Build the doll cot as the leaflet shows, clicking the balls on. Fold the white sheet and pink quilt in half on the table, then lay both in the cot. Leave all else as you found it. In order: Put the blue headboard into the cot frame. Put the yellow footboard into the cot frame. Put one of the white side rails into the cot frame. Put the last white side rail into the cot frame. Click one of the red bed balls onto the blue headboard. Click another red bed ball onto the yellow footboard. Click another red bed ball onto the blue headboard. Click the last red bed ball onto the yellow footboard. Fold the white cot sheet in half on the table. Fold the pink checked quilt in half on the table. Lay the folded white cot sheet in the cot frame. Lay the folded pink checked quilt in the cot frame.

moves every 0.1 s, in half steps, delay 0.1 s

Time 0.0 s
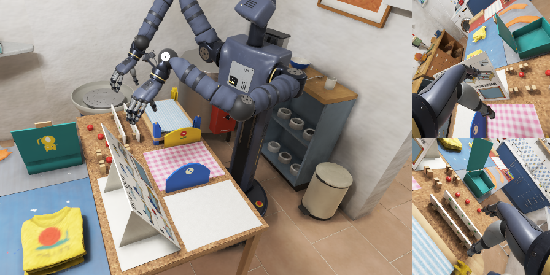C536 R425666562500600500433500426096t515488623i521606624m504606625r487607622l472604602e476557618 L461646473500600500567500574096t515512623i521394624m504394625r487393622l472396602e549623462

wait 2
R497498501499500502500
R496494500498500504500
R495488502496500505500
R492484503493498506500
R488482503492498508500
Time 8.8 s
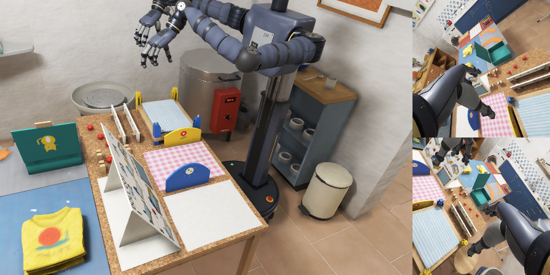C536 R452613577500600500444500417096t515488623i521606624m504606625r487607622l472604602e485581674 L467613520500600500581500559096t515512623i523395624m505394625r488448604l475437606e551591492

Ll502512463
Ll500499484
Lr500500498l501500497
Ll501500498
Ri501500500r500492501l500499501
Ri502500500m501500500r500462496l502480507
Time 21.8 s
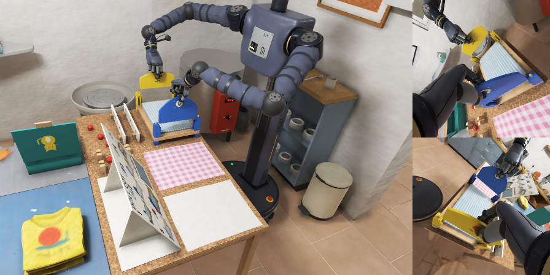C536 R456665600500600500544500410002t516536624i524554625m506554625r490538559l479538554e490597680 L491661531478597490547502412003t514464624i524447625m505446625r491462559l479462554e579623475

hold
L500504500502500500500
L500508498
L500510498502500500500
L500510500
L500510500
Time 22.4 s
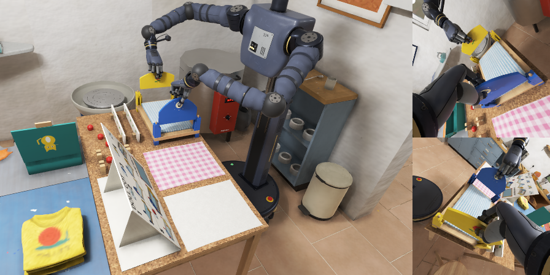C536 R456665600500600500544500410002t516536624i524554625m506554625r490538559l479538554e490597680 L491663530477597492547503412003t514464624i524447625m505446625r491462559l479462554e580625475

L502510500
L502510500
L500510500
L500510500
L502510500
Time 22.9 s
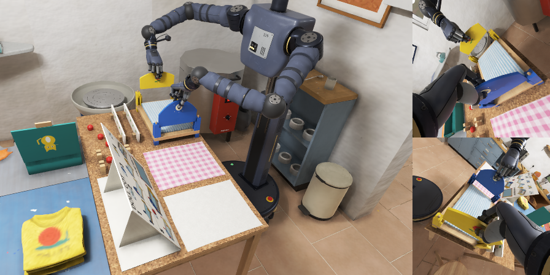C536 R456665600500600500544500410002t516536624i524554625m506554625r490538559l479538554e490597680 L491666530477597491547503412003t514464624i524447625m505446625r491462559l479462554e580626476

L502510500
L500510500
L500510500
L500510500
L500510500
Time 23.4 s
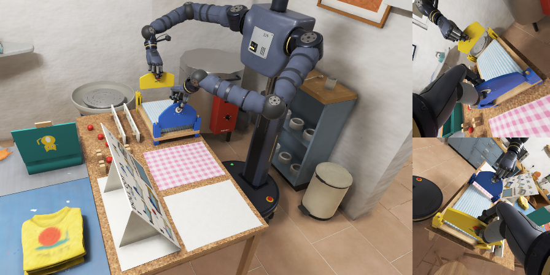C536 R456665600500600500544500410002t516536624i524554625m506554625r490538559l479538554e490597680 L491669530477597491547503412003t514464624i524447625m505446625r491462559l479462554e581627477

L502510500
L502512500
L500512500
L500510500
L500508500
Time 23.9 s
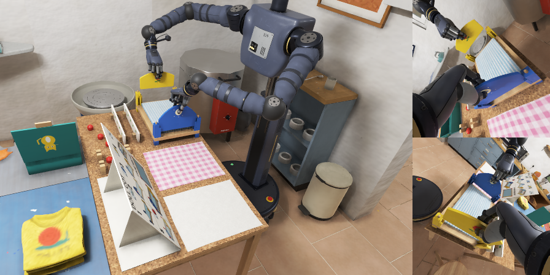C536 R456665600500600500544500410002t516536624i524554625m506554625r490538559l479538554e490597680 L491673531477597491547503412003t514464624i524447625m505446625r491462559l479462554e581629477

L502510500
L502510500
L500510500
L500510500
L502510500
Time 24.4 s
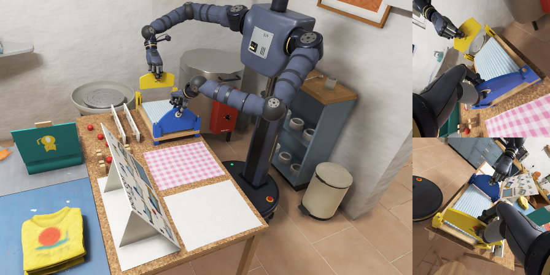C536 R456665600500600500544500410002t516536624i524554625m506554625r490538559l479538554e490597680 L491676531477597491547503412003t514464624i524447625m505446625r491462559l479462554e581630478

L502510500
L500510500
L500510500
L500510500
L500510500
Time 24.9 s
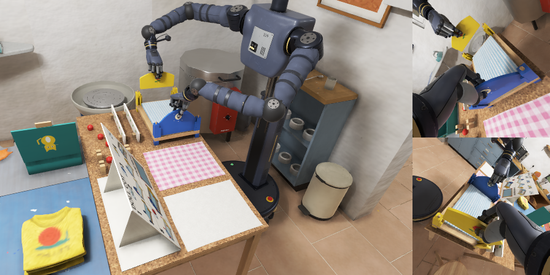C536 R456665600500600500544500410002t516536624i524554625m506554625r490538559l479538554e490597680 L491679531477597491547503412003t514464624i524447625m505446625r491462559l479462554e582631479

hold
L500498500
hold
L500500500
hold
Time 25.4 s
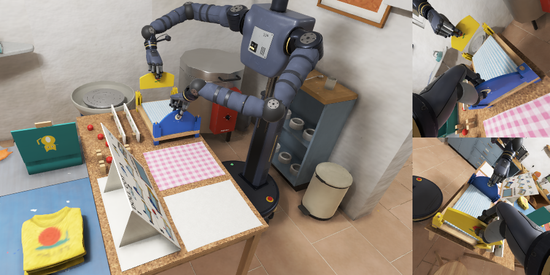C536 R456665600500600500544500410002t516536624i524554625m506554625r490538559l479538554e490597680 L490679531477597491547503412002t514464624i524447625m505446625r491462559l479462554e582632479

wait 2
L500498500t502485495i498508497m500506497
L500496500t500497499i500501499m500501499
L500494500t500501500i500499500m500499500
L502490500t500502500i500498500m500498500
L502482500t500503500i500497500m500497500
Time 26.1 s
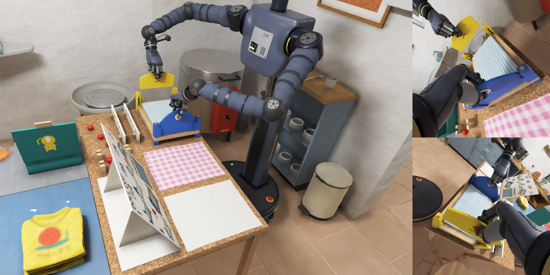C536 R456665600500600500544500410002t516536624i524554625m506554625r490538559l479538554e490597680 L490678531477597491547503412005t514466624i525446626m505445625r491462559l479462554e582632479

L500472500t500505500i500492500m500494500r500500501l500500501
L500466500t501513500i500484500m500486500r500499503l500500502
L502464500t501510500i499485500m501486500r500500503l500499504
L500464498i499491500r499498505
L500470500l500499503
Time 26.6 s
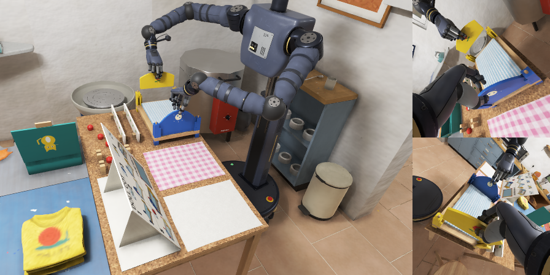C536 R456665600500600500544500410002t516536624i524554625m506554625r490538559l479538554e490597680 L491671531477597491547503412031t515477625i524431626m505431625r491462562l479462556e581629477

L500484500
L500494500
Lr500500501l500500501
hold
hold
R500504500496498497500
